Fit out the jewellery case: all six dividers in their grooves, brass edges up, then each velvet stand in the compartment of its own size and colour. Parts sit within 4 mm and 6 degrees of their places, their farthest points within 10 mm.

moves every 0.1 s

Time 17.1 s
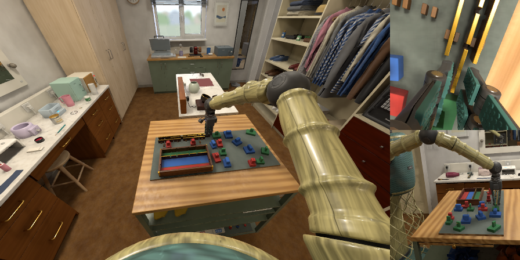C539 R524663445499600500487500599017e572543354

R500507499
R500504500
R499502500
hold
R500499500500500500483
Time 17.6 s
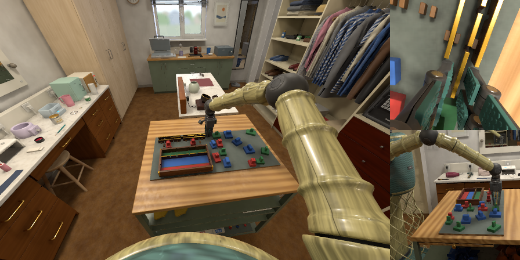C539 R524665445499600500487500599016e572545355

hold
hold
hold
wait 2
R500492500
R500484500
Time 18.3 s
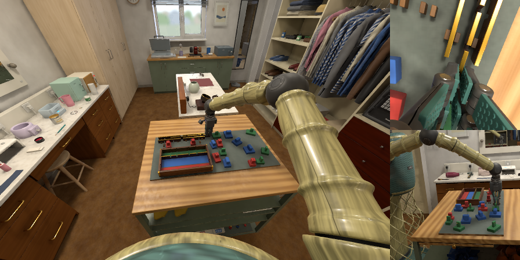C539 R524664445500600500487500599004e572544354

R501476500
R504474501
R516475510
R530482517
R539494522
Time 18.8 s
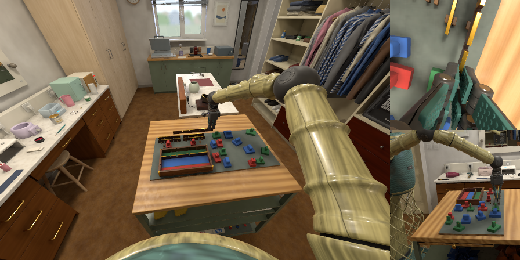C539 R531652449500600500486500599004e577539353

R539505522
R529517517
R516524510
R506523504
R501518501e494509503
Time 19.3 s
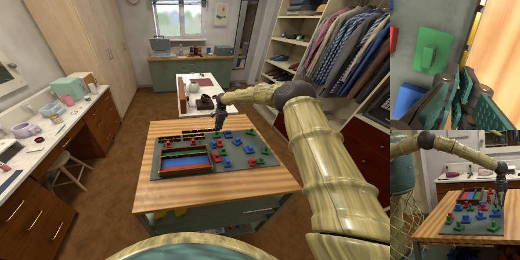C539 R544660457499600500487500599004e580551355

R499513499e494506503
R499509499e499505501
R500505500
R500504499
R500502499
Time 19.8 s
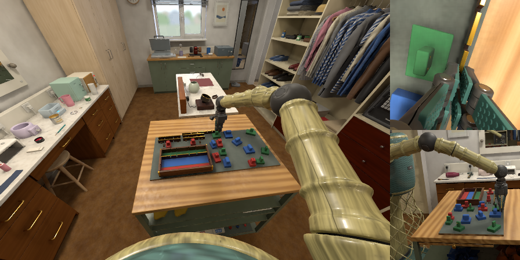C539 R544665457499600500487500599004e579553355

hold
R500500500
hold
R500500500500500500510
hold
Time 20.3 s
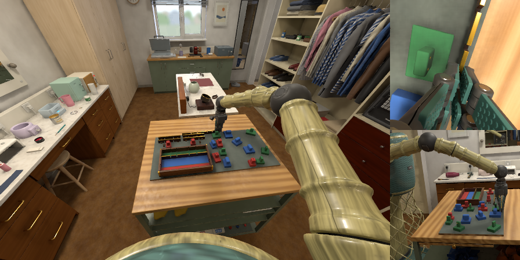C539 R544665457499600500487500599004e579553355

hold
hold
R499499500
R493499499
R486498498
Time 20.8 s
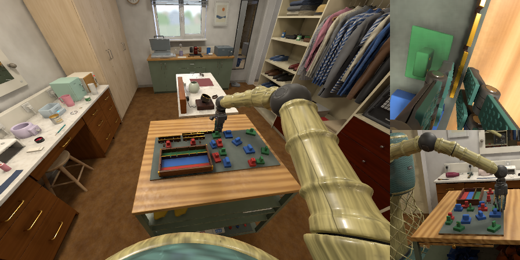C539 R543665457499600500487500599016e578553356

R477498497
R469498496
R465500495
R467501495
R474501496
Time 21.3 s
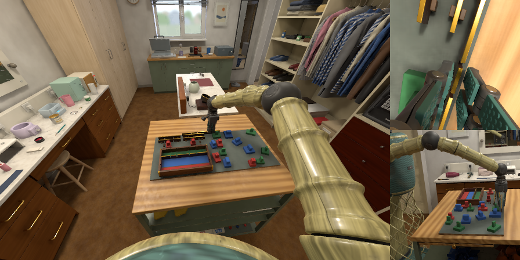C539 R528665454500600500487500599016e570552357

R484501498
R492501499500500500500
R496501499
hold
R500500500500500500484
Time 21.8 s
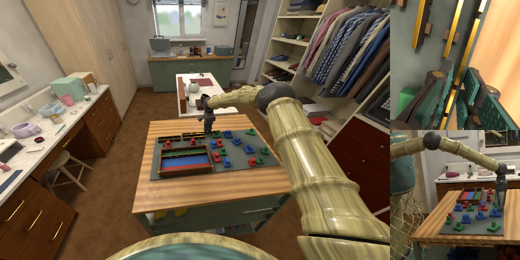C539 R523665454500600500487500599016e567553357

hold
hold
hold
hold
hold
R499490500
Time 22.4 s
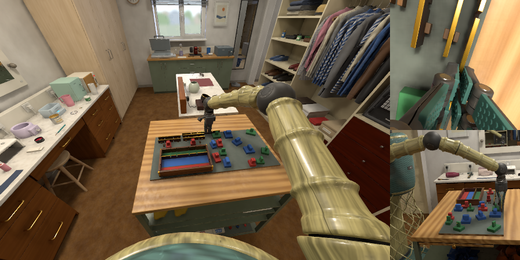C539 R523665454500600500487500599004e567553357

R499479499
R496466494
R491459486500499500500e503464491
R484460476499493500500e502459488
R478469467499485500500
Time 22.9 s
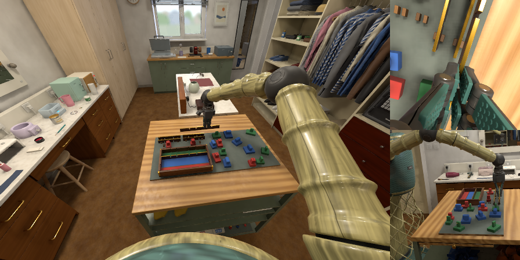C539 R519649448500600500482499598004e569537353

R477481466499476500500
R480489470499469500500
R483495474499466500500
R484496476499466501500
R484496476499465501500
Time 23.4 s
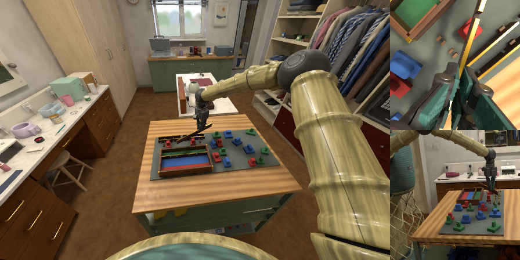C539 R510642433500600500438500579004e574528349

R485496477499466500500
R485497477499466500500
R484498477499466500500
R484499477499467500500
R485499477500466500500e504499499
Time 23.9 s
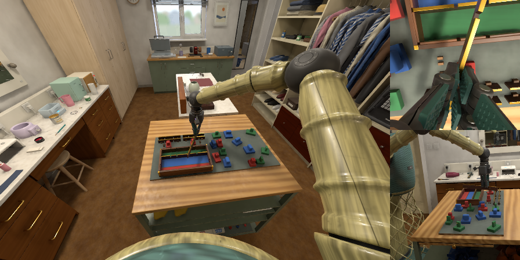C539 R501641420501600499402501519004e578528348

R485500476500466501500e504499499
R484500476499466501500
R484501476499466500500
R485501477499466500500
R485501477499466500500
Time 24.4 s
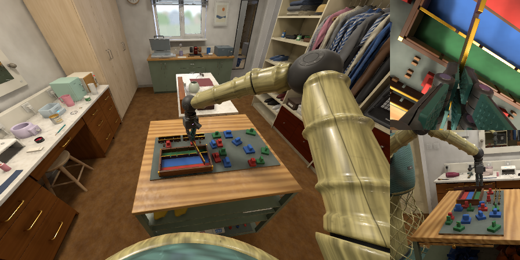C539 R493641407501600499410500456004e580528348

R484502477499467500500
R484503477499466500500
R484504477500466500500
R485504477500467500500
R485503476499466500500
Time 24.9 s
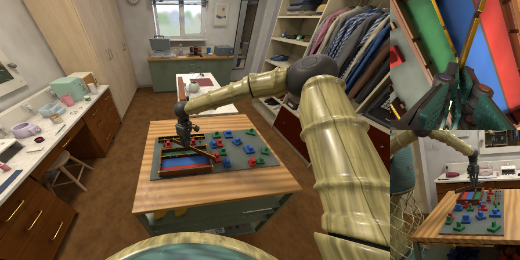C539 R485643396502600500448501414004e580531349

R484504475499466500500
R482506474500467500500
R480509469500471499500
R478512467499477499500
R483514475499486500500
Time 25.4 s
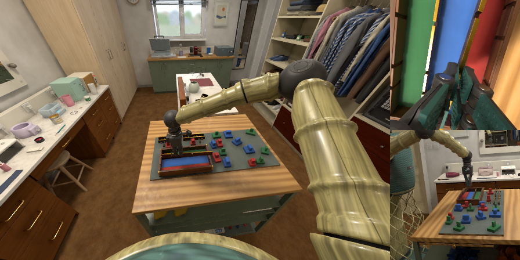C539 R474647379503600500509500400004e575535351

R491514487500495500500
R497509494
hold
R500500500
R500500500500500500500
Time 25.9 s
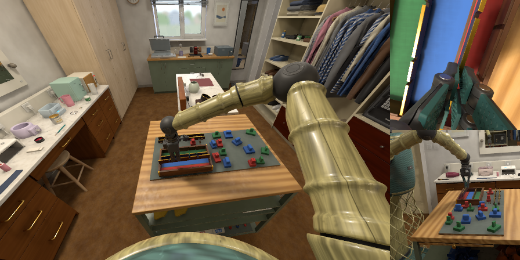C539 R472651376503600500513500401004e573537352

hold
R502501501
R503503501501500499500
R503504501
R501503500
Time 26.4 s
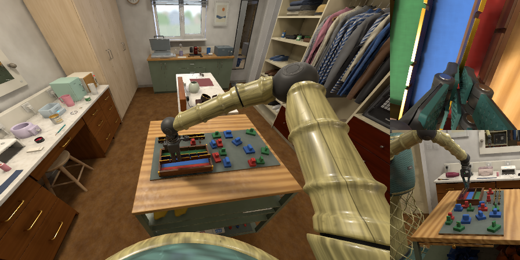C539 R473652376504600501514501401004e573537352

R500504500
R500505500
R499505500
R498503500
R498502500
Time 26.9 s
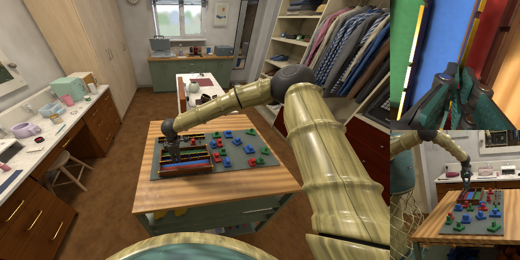C539 R473655376504600501513501401004e572538353

R498502499500500501500
R499503499500500502500
R499504500500500502500
R500504500500500502500
R500503500
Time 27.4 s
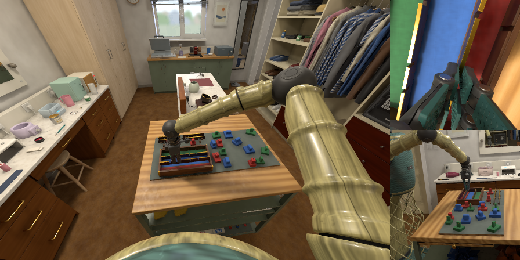C539 R473656376500600501513501401004e574540353

hold
R500500500
hold
hold
R500505500
R500510500
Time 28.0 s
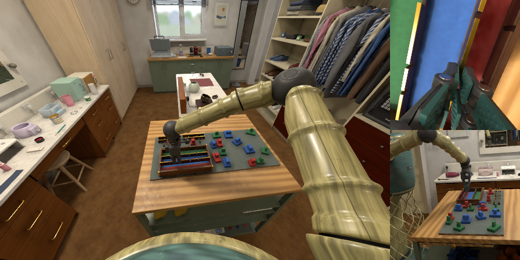C539 R473658376501600501513501401004e574540353

R500512500
R500512500
R500510500
R499507500
hold
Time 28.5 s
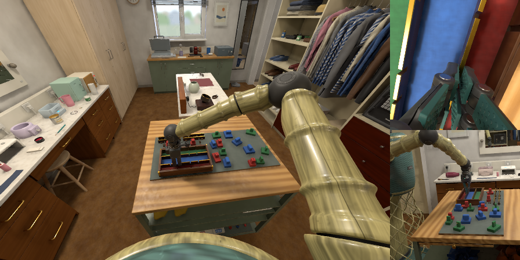C539 R473663376500600501513501401004e573544354

R500503500
hold
hold
R500503500500500500510
hold
hold
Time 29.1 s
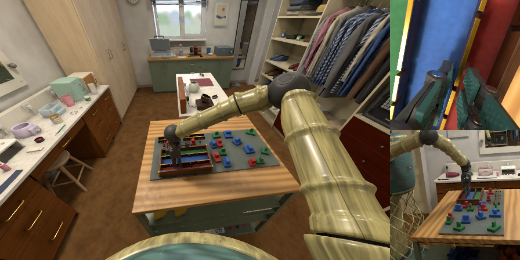C539 R473663376500600501513501401016e573544354

hold
R500494500
R500485500
R503475507
R507465517
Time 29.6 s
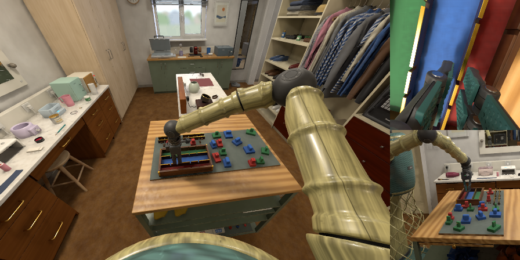C539 R473658377500600501513501401016e574541353

R513465529
R517472541
R520482548499500500512
R522489551
R522495551
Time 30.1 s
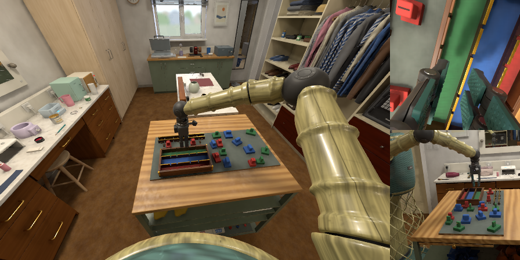C539 R483644399500600500513500401027e582540352

R521499550
R521504551
R521508551
R521513549
R519517546
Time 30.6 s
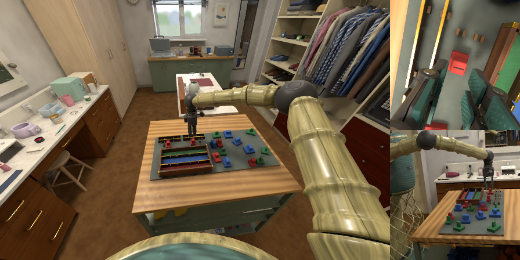C539 R495648429500600499513499401028e581550354

R514519535
R508519520
R503514509
hold
hold
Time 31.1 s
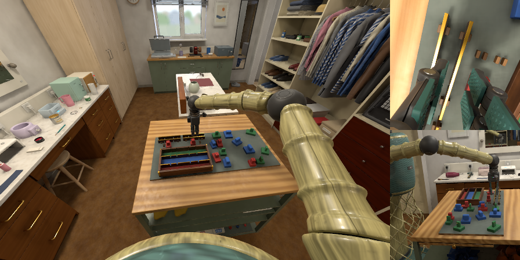C539 R499655437500600500513500401028e578558356

hold
R500500500
R500502500500500500489
R500506500
R500509500500499499500
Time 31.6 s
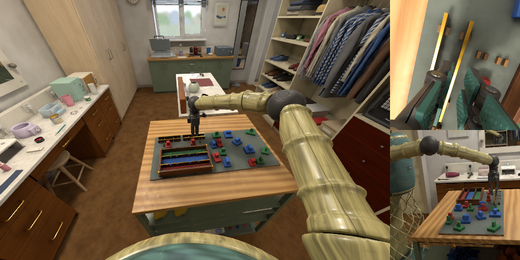C539 R499656437500600500513500401017e578559357

R500512500e495502501
R499514499
R500515499
R500514500
R500512500
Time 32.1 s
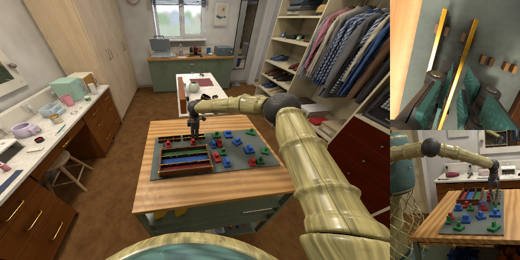C539 R499664437501600500514500401017e576562357

R500509500
R500506500
R500503500
hold
R500500500501500500483
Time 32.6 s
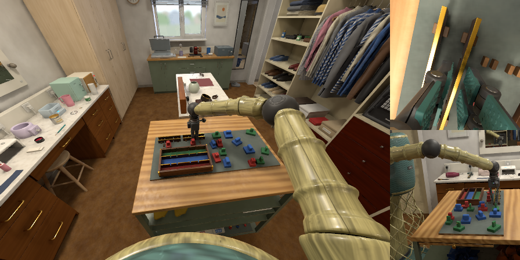C539 R499666437501600500514500401017e576564357

hold
hold
hold
hold
hold
R500491500
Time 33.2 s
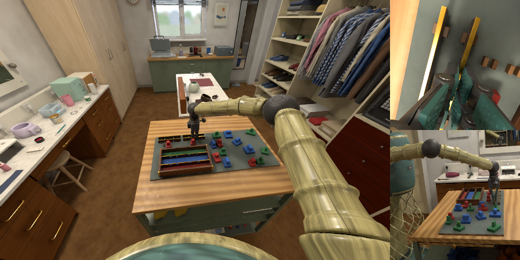C539 R499666437501600501514501401004e576564357

R499480499
R496466495
R492458488500501500500
R485459478499507501500
R479466469499514501500
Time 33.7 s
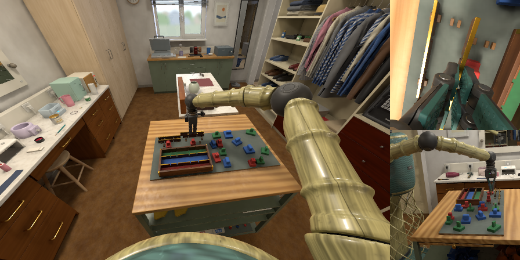C539 R495649432500600501510501400004e579552355

R477478467499523500500
R477486467499531501500
R478493467500534501500
R478495467500534501500
R478498468500533501500e486477495
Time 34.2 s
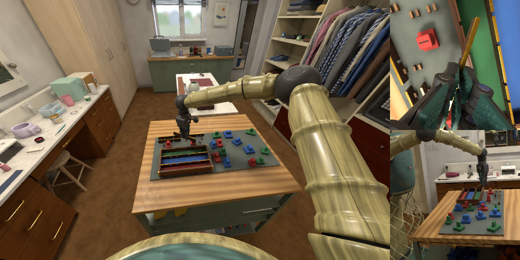C539 R482642412499600502451501413004e576538352

R478500468500534501500
R477502468500534501500
R478504468501534501500
R479506468501534501500
R479508468501534501500
